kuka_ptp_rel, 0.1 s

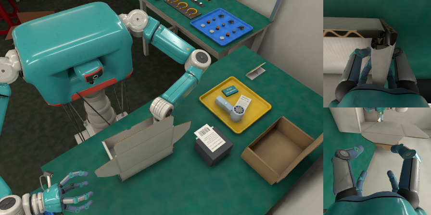R joints 42 46 -22 80 122 -66 -25, 552 -185 179, 15 96 -24, 70 7 71, 81, tips 0 -47 123, 47 0 123, 0 47 123, -47 0 123. L joints 61 44 -62 105 70 -91 26, 435 168 15, 1 -1 -100, -72 69 -1, 12, tips 0 14 121, 11 0 120, 0 -12 118, -13 0 121. Torso joints 358. Base. Camera 869 -97 941, -50 30 -81, 52 86 0

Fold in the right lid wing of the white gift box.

R: PTP_REL {A1 0.54, A2 -1.26, A3 0.59, A4 -2.56, A5 0.94, A6 -0.96, A7 -1.69}
R: GRIP(86.6)
L: GRIP(0.0)
